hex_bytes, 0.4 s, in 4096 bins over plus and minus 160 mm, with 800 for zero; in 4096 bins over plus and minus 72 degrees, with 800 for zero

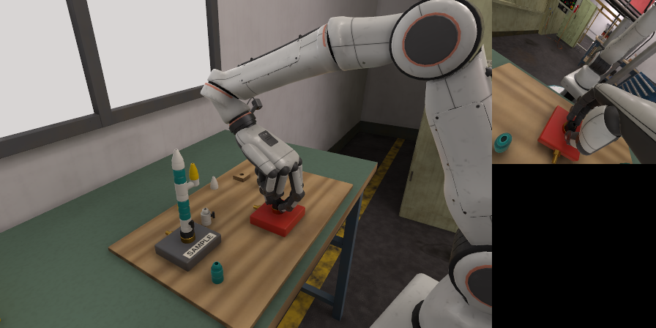R 67 400 623, 1 100 0, 80 -1 -59, 20, tips 20 46 176, 34 88 178, 9 88 177, -15 61 79, -31 60 72. Camera 1290, -1 43 90, 100 2 0

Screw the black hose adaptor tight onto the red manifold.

7FC7FC8007FD7FE8A4CCF7EC7A080D804848809801838809800800800800800800
